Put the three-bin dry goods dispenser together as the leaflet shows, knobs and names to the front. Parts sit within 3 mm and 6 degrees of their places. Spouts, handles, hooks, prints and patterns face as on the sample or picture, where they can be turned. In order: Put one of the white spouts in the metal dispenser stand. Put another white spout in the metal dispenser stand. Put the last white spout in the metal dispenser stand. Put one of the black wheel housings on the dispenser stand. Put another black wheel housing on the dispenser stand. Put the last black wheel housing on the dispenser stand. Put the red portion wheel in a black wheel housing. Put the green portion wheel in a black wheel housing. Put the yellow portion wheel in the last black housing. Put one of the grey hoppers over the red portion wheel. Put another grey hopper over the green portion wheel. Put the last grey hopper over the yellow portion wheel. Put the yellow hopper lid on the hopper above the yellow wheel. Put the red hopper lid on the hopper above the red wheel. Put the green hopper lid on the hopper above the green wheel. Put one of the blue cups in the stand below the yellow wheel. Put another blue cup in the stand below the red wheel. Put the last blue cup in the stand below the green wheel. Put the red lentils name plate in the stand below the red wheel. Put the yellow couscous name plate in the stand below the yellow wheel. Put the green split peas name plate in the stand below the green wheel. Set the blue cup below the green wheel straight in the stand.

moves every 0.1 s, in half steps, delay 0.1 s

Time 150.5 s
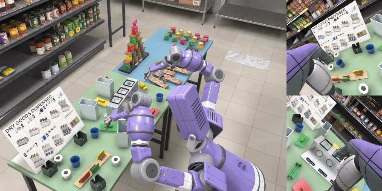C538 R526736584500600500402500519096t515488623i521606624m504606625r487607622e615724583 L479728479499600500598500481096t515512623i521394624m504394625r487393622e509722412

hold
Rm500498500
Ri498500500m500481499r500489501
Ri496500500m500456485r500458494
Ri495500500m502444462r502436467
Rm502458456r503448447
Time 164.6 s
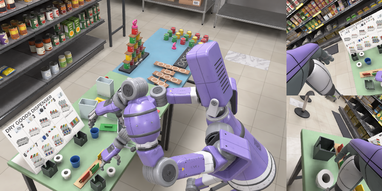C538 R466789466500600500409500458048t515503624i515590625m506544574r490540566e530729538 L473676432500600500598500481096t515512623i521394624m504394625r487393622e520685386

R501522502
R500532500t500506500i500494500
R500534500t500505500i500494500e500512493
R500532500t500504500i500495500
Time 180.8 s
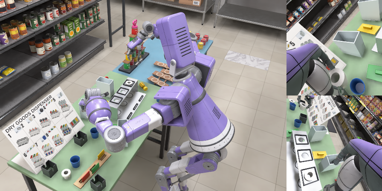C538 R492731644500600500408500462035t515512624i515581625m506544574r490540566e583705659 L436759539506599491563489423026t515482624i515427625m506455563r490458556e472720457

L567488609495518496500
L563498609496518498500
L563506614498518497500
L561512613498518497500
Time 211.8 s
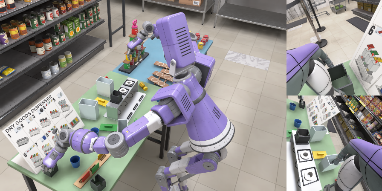C538 R492731644500600500408500462035t515512624i515581625m506544574r490540566e583705659 L384795469473595515549500587036t515491625i515424625m506456573r490459565e477733454

Lm500500497r500500497
Lt501484498i502515497m500500497r500500497
L500498500m500500497
L498490501m500500497r500499497
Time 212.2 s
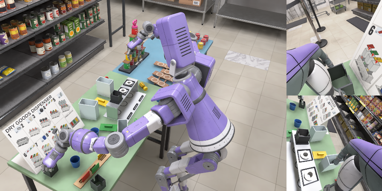C538 R492731644500600500408500462035t515512624i515581625m506544574r490540566e583705659 L384795469473595515549500587035t515490625i515424625m506456569r490459561e477733454

L498480501500502500500
L500464500500508500500m500500497r500499497
L503452501498516501500
L507450507498520501500
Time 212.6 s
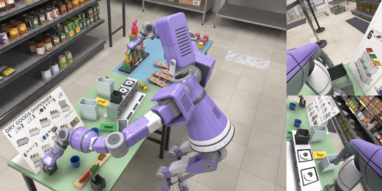C538 R492731644500600500408500462035t515512624i515581625m506544574r490540566e583705659 L384789469474595516553500585035t515490624i516424625m506456566r490458558e478730451

L513454518499524498500m500499497r500499498
L525454536499534498500e518466465
L541456555497542499500
L554460568497544499500
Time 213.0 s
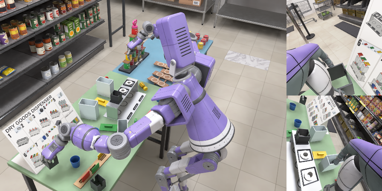C538 R492731644500600500408500462035t515512624i515581625m506544574r490540566e583706659 L388779475478596520571501571035t515490624i516424625m507455563r490457556e482724444

L559458576498548501500
L562460581498550501500
L563462583497550499500
L564464585497550499500
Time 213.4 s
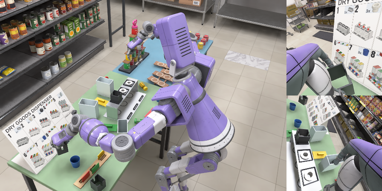C538 R492730644500600500408500462035t515512624i515581625m506544574r490540566e583706659 L402770492485596524591504541035t515490624i516424625m507455563r490457556e487719438

L565464587498550501500
L566466588498548501500
L565466587498548501500
L564466588500548500500
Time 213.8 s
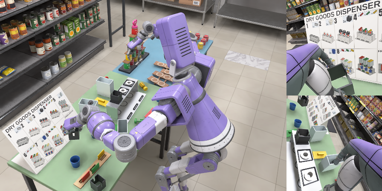C538 R492731644500600500408500462035t515512624i515581625m506544574r490540566e583706659 L417762511493597525600505506035t515490624i516424625m507455563r490457556e487718438

L565466589500550500500e485498514
L564470588498548501500e479500520
L563470590499550503500e472504531
L561472591499548503500
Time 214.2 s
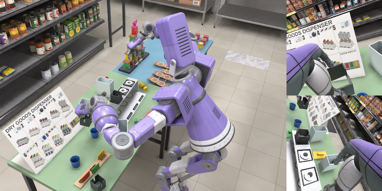C538 R492731644500600500408500462035t515512624i515581625m506544574r490540566e583705659 L433755533502597525593507464035t515490624i516424625m507455563r490457556e483718442

L561470591499548503500
L561472594501550502500
L558474594501548502500
L556474595501548502500e459506570
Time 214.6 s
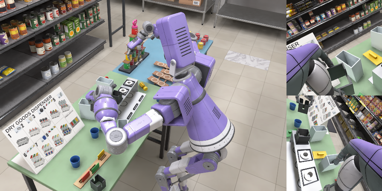C538 R492731644500600500408500462035t515512624i515581625m506544574r490540566e583705659 L444749551508597523577508436035t515490624i516424625m507455563r490457556e474722454

L557474596501548502500e460504579
L557476599502548503500e462504587
L554480598502548503500e466504594
L551482598501548502500e473502597
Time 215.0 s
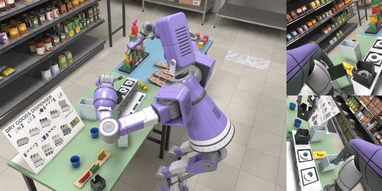C538 R492731644500600500408500462035t515512624i515581625m506544574r490540566e583705659 L458743575514597518544510411035t515490624i516424625m507455563r490457556e465722473

L549486599501548502500e479500600
L549490599504548502500
L548496597504550502500
L545506588504550502500
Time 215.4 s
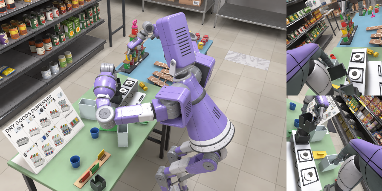C538 R492731644500600500408500462035t515512624i515581625m506544574r490540566e583705659 L469741597519597513507512401035t515490624i516424625m507455563r490457556e462723497

L538518573504548502500
L527532551504542502500
L513546529504534502500
L505560511503530501500
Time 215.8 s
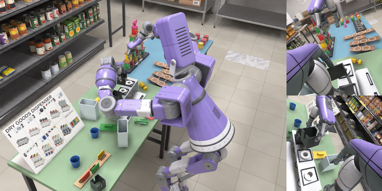C538 R492731644500600500408500462035t515512624i515581625m506544574r490540566e583705659 L475748609521597509475514404035t515490624i516424625m507455563r490457556e465727512

L501564502503526501500
L500550500501516502500
L500532500501508502500
L500514500
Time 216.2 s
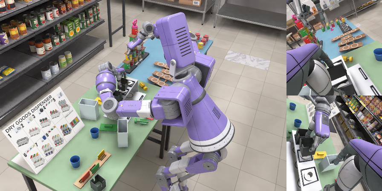C538 R492731644500600500408500462035t515512624i515581625m506544574r490540566e583705659 L475759609521598507462514408035t515490624i516424625m507455563r490457556e467733515

hold
hold
L499508503499500503500
L499516503500498504500
